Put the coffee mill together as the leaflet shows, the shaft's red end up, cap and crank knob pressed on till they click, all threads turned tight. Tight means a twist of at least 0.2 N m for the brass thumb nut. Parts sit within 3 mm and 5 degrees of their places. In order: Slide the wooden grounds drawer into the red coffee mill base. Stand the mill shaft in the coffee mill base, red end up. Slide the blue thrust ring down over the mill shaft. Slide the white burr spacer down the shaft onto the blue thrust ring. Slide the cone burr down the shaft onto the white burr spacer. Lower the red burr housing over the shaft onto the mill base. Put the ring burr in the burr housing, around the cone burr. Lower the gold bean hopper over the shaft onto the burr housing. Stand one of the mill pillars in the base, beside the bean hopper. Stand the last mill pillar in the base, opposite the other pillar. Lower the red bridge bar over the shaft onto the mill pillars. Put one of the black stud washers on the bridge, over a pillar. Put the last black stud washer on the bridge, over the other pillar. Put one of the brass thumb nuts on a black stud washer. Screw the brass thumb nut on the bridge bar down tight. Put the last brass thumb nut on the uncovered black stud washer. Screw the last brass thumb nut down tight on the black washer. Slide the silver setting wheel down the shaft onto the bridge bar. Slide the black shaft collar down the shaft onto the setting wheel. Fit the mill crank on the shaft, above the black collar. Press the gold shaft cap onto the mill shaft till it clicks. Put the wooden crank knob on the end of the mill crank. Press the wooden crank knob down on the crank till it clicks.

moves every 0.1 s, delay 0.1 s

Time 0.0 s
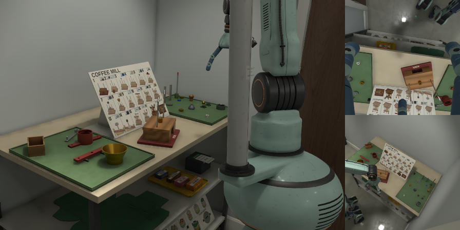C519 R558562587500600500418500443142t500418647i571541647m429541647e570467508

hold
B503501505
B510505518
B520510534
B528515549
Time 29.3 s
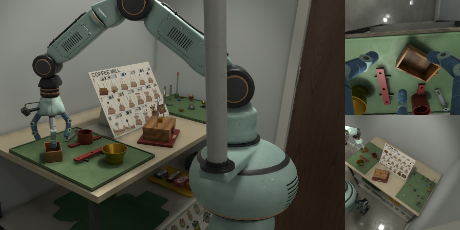C519 R402616518500600500463500593088t500448647i545526646m455526647e473504512

hold
hold
R500509500
R500520500
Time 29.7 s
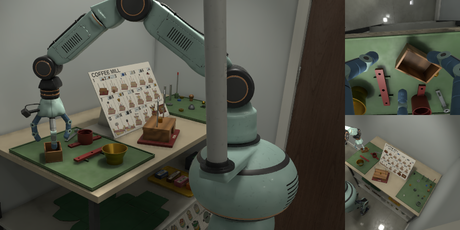C519 R402618518500600500463500593088t500448647i545526646m455526647e472505512

R500527500
R500529500
R500524500
R500517500
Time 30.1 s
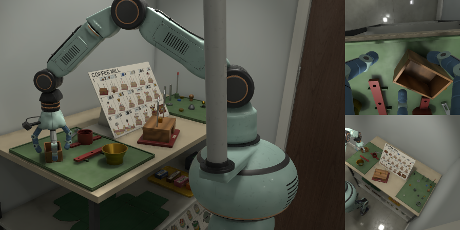C519 R402630518500600500463500593088t500448647i545526646m455526647e468511513

R500508500
hold
hold
Rt500502500i495498500m504497500
hold
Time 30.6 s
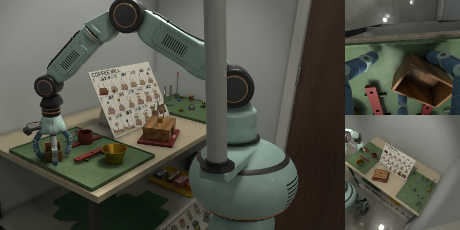C519 R402632518500600500463500593087t500449647i545525646m456526647e467512513

Rt500504500i495498500m504497500
Rt500505500i496497500m504498500
Rt500505500i496497500m505498500
Rt500505500i496497500m505498500
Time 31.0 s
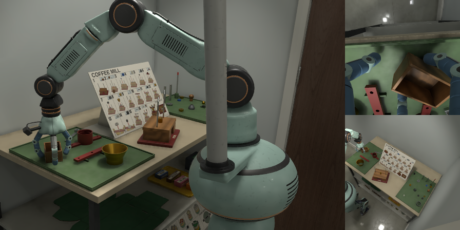C519 R402632518500600500463500593074t500455647i538522647m462522647e467512513

Rt500505500i496498500m504498500
Rt500505500i496498500m504497500
Rt500505500i496498500m504497500
Rt500505500i499500500m504497500
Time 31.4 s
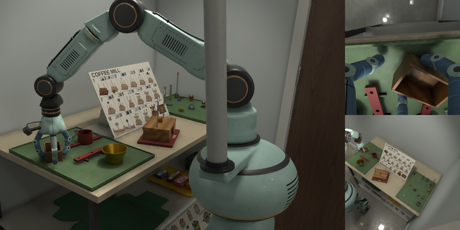C519 R402632518500600500463500593064t500461647i535520647m465520647e467512513

Rt500505500i500501500m500501500
Rt500506500m500501500
Rt500506500
Rt500506500
